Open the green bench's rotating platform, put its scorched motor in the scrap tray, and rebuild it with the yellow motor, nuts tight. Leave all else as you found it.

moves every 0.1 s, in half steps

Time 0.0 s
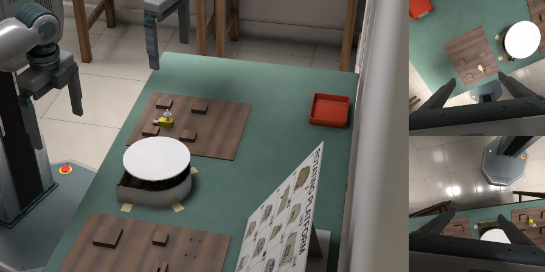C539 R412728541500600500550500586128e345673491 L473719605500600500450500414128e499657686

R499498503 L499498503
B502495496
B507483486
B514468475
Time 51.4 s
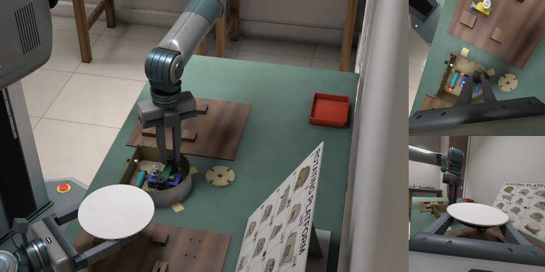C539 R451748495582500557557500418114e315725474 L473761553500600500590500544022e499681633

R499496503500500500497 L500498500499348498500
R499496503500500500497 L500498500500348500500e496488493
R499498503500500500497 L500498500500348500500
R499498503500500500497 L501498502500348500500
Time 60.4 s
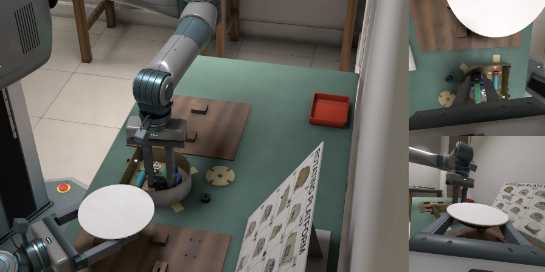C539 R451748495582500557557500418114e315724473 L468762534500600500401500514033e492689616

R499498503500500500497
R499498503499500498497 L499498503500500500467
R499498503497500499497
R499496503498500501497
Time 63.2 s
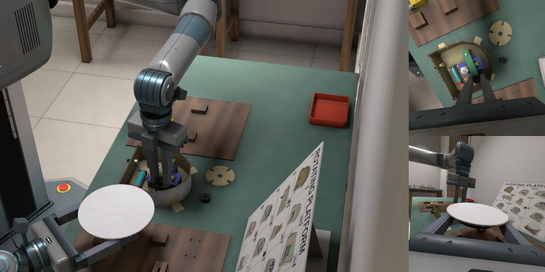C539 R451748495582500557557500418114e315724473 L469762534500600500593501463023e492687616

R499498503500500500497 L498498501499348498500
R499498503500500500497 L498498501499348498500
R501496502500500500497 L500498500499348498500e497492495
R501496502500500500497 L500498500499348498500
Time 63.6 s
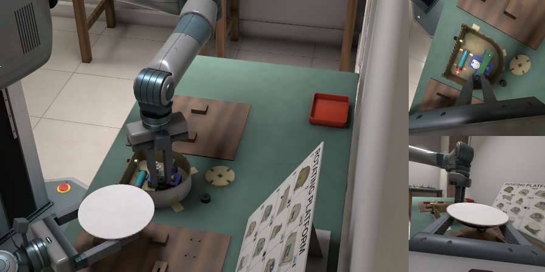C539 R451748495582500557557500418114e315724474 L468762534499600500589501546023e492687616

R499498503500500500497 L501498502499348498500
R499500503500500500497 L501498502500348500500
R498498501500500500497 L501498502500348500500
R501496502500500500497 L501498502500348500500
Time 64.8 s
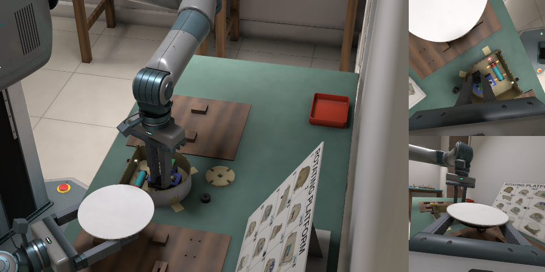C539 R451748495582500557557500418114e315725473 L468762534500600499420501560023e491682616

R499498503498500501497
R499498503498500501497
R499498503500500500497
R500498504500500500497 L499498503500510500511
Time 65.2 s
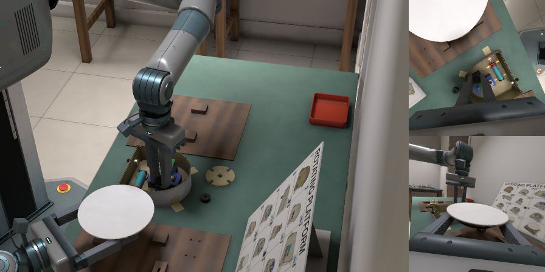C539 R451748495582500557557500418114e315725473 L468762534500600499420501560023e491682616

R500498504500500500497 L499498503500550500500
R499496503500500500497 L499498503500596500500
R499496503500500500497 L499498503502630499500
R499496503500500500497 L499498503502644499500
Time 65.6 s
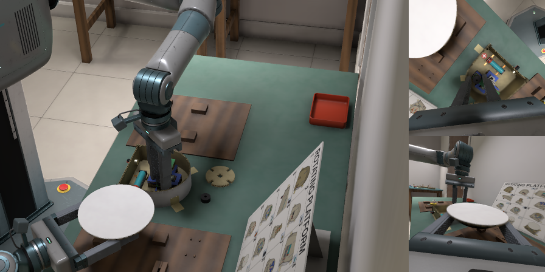C539 R451748495582500557557500418114e315725473 L468762534500600500450500587034e491684616

R499498503500500500497 L499498503500648500500
R499498503500500500497 L501498502500650500500
R499498503500500500497 L502498504500650500500
R499498503500500500497 L501498502499650498500
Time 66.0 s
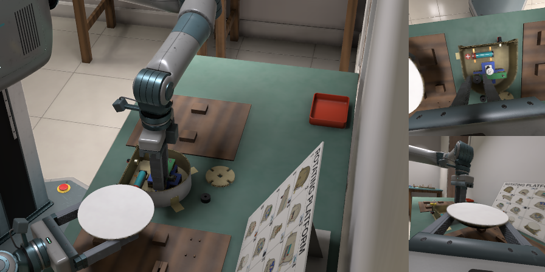C539 R451748495582500557557500418114e315725473 L468762534500600500530500595034e492685616

R499498503500500500497 L499498503500650500500
R499498503500500500497 L499498503500650500500
R501496502499500498497 L499498503500650500500
R501496502499500498497 L499498503500650500500e499506498
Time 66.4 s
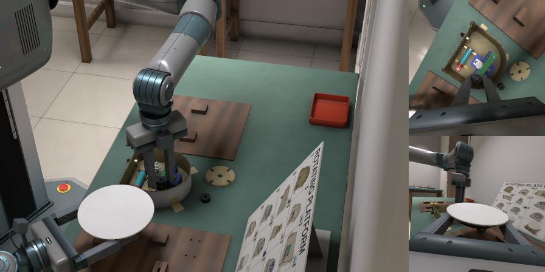C539 R451748495582500557557500418114e315725473 L468762534500600500591500541034e492687616

R500498504500500500497 L499498503500650500500
R499498503500500500497 L499498503500652500500
R499498503500500500497 L499498503500652500500
R499498503498500501497 L499498503500650500500
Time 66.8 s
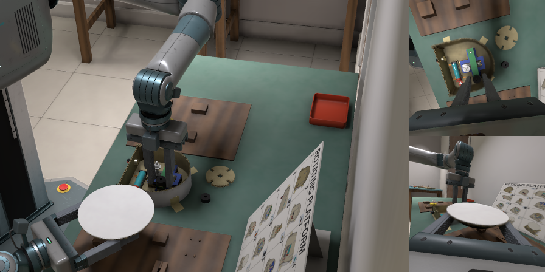C539 R451748495582500557557500418114e315725474 L468762534500600500591500459034e492687616

L499498503500650500500
R499496503500500500497 L499498503500650500500
R499496503500500500497 L499498503500650500500
R499498503500500500497 L499498503500650500500
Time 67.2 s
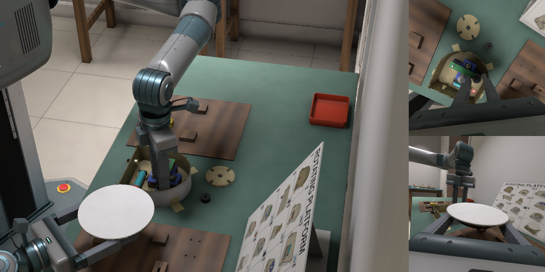C539 R451748495582500557557500418114e315725474 L468762534500600500531500405034e492688616

R499498503500500500497 L499498503500650500500e498502496
R499498503500500500497 L500498504500652500500
R499498503500500500497 L500498504500652500500
R499498503500500500497 L499498503500650500500
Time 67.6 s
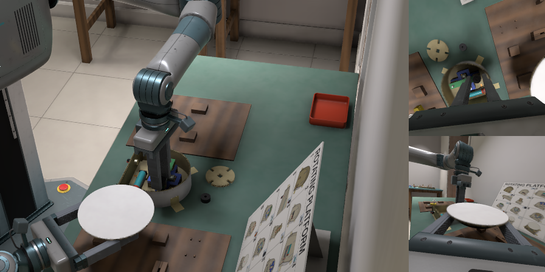C539 R451748495582500557557500418114e315724474 L468762534500600500450500414034e492688616

R499498503500500500497 L499498503500650500500
R499496503500500500497 L501498502500650500500
R499496503500500500497 L501498502499648498466
R499496503499500498497 L501498502499618498500
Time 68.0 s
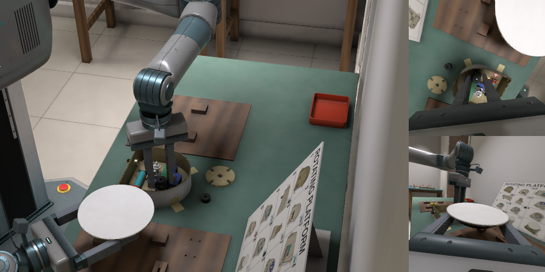C539 R451748495582500557557500418114e315724474 L468762534500600500402500479028e492689616

R499498503499500498497 L499498503499574498500
R499498503500500500497 L499498503500500500500
R502498504500500500497 L499498503500432500500
R502496504500500500497e506502499 L499498503500382500500e498494496
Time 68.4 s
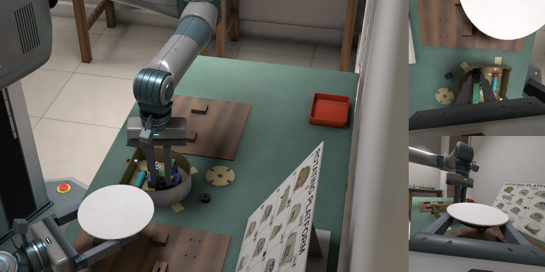C539 R451748495582500557557500418114e315725474 L468762534500600500400500496023e492690616

R499498503500500500497e505496497 L499498503500358500500
R499498503500500500497 L499498503500352500500
R499498503498500501497 L499498503500350500500
R499498503498500501497 L499498503500348500500
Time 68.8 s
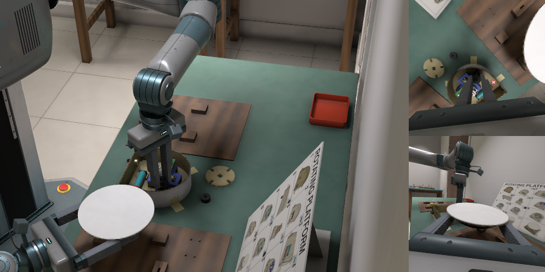C539 R451748495582500557557500418114e316724473 L469762534500600500433500426023e492688616

R499496503500500500497 L499498503500348500500
R499496503500500500497 L499498503498348501500
R499496503500500500497 L499498503498348501500
R499498503500500500497 L499498503498348501500
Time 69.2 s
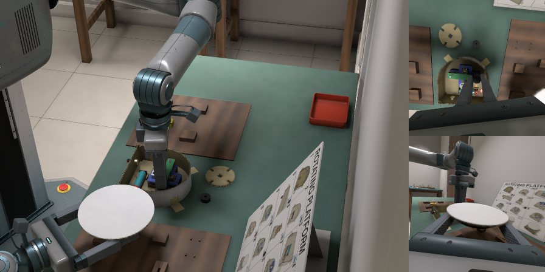C539 R451748495582500557557500418114e315724473 L469762534500600500511500401023e492688616

R499498503500500500497 L499498503498348501500
R499498503500500500497 L498498501498348501500
R499498503500500500497 L498498501498348501500e498496496
R500498504500500500497 L498498501498348501500
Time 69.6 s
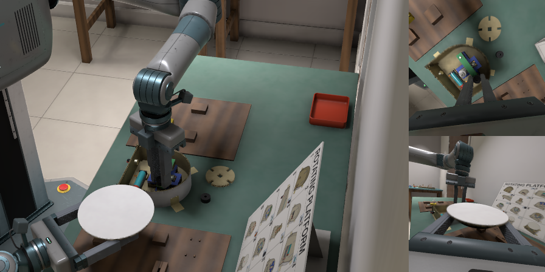C539 R451748495582500557557500418114e315724473 L469762534500600500582500443023e492688616

R499498503500500500497 L498498501498348501500
R499498503500500500497 L498498501499348498500
R499496503500500500497 L498498501499348498500
R499496503500500500497 L500498500500348500500
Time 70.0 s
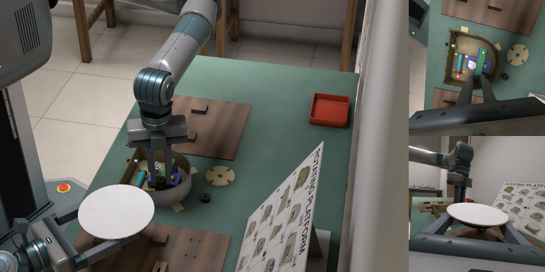C539 R451748495582500557557500418114e315724473 L468762534500600500597500524023e492687616

R499496503499500498497 L501498502500348500500e497494495
R499498503499500498497 L501498502500348500500
R501498502500500500497 L501498502500348500500
R501500502500500500497 L501498502500346500500
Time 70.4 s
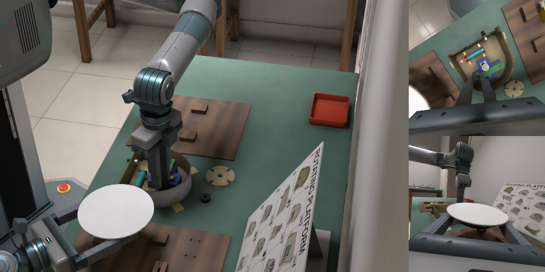C539 R451748495582499557557500418114e316724473 L468762534500600500546500589023e492686616

R501498502500500500497 L501498502500346500500
R499498503498500501497 L501498502500348500500
R499498503498500501497 L501498502500348500500
R499498503500500500497 L501498502500348500500e495486496
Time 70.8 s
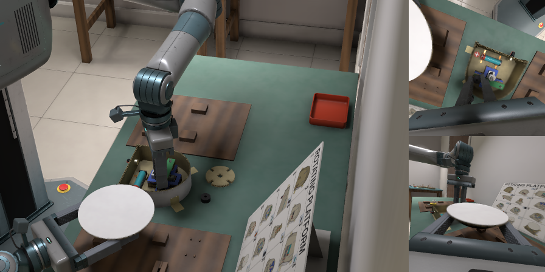C539 R451748495582500557557500418114e316724473 L468762534500600499464501593023e492685616

R499498503500500500497 L499498503500372500500
R499496503500500500497 L499498503500418500500
R499496503500500500497
R499496503500500500497
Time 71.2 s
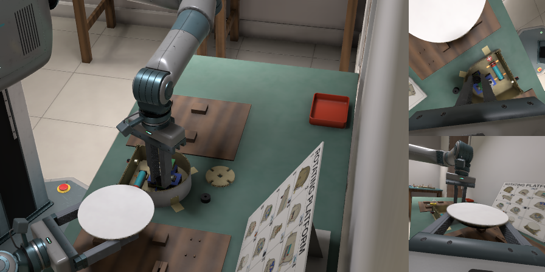C539 R451748495582500557557500418114e315724473 L468762534500600499420501560023e491682616

R499498503500500500497
R499498503500500500497
R499498503500500500497 L499498503500508500511
R499498503500500500497 L499498503500546500500
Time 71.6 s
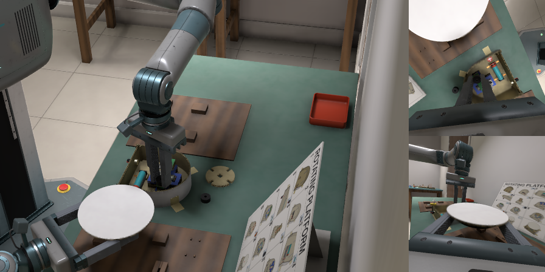C539 R451748495582500557557500418114e315724473 L468762534500600499420501559032e491682616

R499496503500500500497 L499498503500592500500
R499496503500500500497 L499498503500628500500
R500498504500500500497 L501498502500644500500
R500498504499500498497 L501498502500648500500
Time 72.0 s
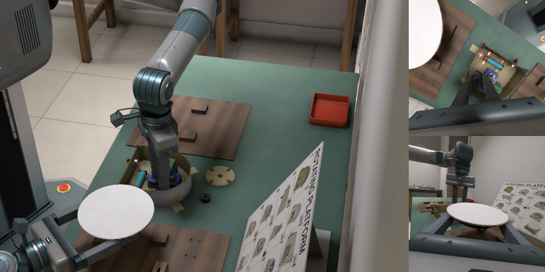C539 R451748495582500557557500418114e315724473 L468762534500600500466500594034e491684616

R499498503499500498497 L501498502499650498500
R499498503500500500497 L499498503499650498500
R499498503500500500497 L500498504499650498500
R499498503500500500497 L500498504500650500500
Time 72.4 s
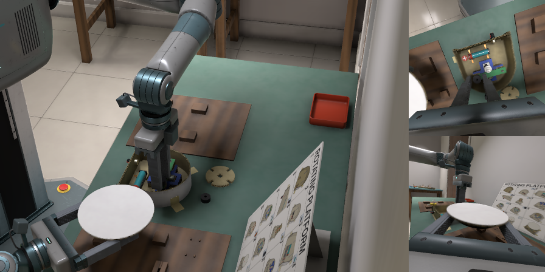C539 R451748495582500557557500418114e315724473 L468762534500600500547500588034e492686616

R501496502500500500497 L499498503500650500500
R501496502500500500497 L499498503500650500500
R499496503498500501497 L499498503500652500500e498502496
R499498503498500501497 L499498503499652498500
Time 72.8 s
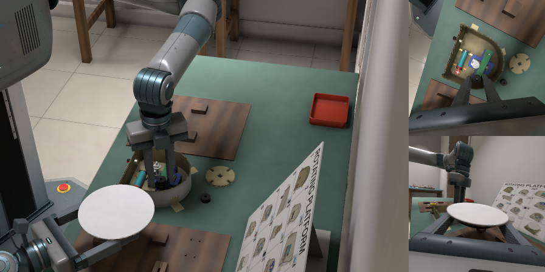C539 R451748495582500557557500418114e315724473 L468762534500600500597500524034e492687616

R499498503500500500497 L499498503499652498500
R499498503500500500497 L499498503499650498500
R499498503500500500497 L501498502500650500500
R499498503500500500497 L499498503500650500500
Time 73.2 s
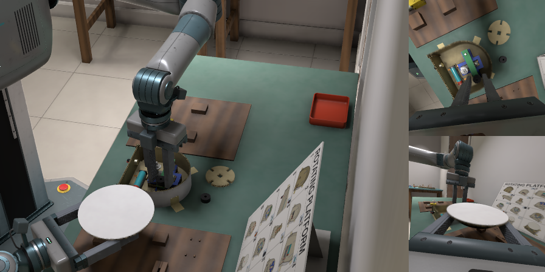C539 R451748495582500557557500418114e315724473 L468762534500600499582499443034e492687616

R499498503500500500497 L499498503500650500500
R499498503500500500497 L499498503500650500500
R499496503500500500497 L499498503500650500500
R499496503500500500497 L499498503500650500500
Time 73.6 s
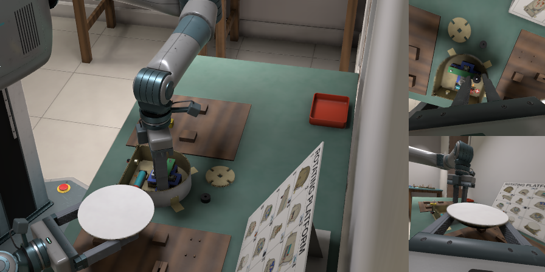C539 R451748495582500557557500418114e315724473 L468762534500600500513500401034e492688616

R499496503500500500497 L499498503500652500500
R499498503500500500497 L499498503499652498500
R500498504499500498497 L499498503499652498500
R500498504499500498497 L499498503499650498500
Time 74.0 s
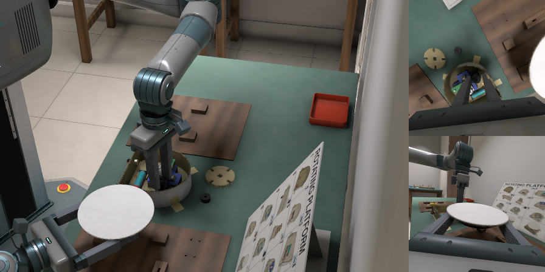C539 R451748495582500557557500418114e315724473 L468762534500600499434499425034e492689616

R500498504500500500497 L499498503499650498500e497496495
R499498503500500500497 L501498502502648499466
R499498503500500500497 L501498502502622499500
R499496503498500501497 L499498503500580500500
